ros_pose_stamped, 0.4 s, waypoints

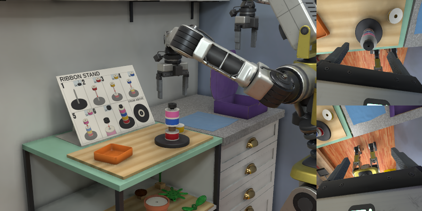R 378 -142 1245, 0 0 -100, 0 -100 0, 110. L 477 204 1079, 0 0 -100, -27 -96 0, 101. Base. Camera -513 1303 1412, 68 -69 -25, -72 -70 0
right_pose: {position: {x: 0.3778, y: -0.1416, z: 1.2451}, orientation: {x: -1.000, y: 0.000, z: 0.000, w: 0.000}}
right_gripper: {position: 0.1100}
left_pose: {position: {x: 0.4775, y: 0.2043, z: 1.0790}, orientation: {x: -0.991, y: 0.137, z: 0.000, w: 0.000}}
left_gripper: {position: 0.1014}
base: {forward: 0.0000, left: 0.0000, turn_left: 0.000}

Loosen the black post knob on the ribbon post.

right_pose: {position: {x: 0.3780, y: -0.1414, z: 1.2450}, orientation: {x: -1.000, y: 0.000, z: 0.000, w: 0.000}}
left_pose: {position: {x: 0.4776, y: 0.2061, z: 1.0385}, orientation: {x: -0.992, y: 0.129, z: 0.001, w: 0.000}}
left_gripper: {position: 0.0500}
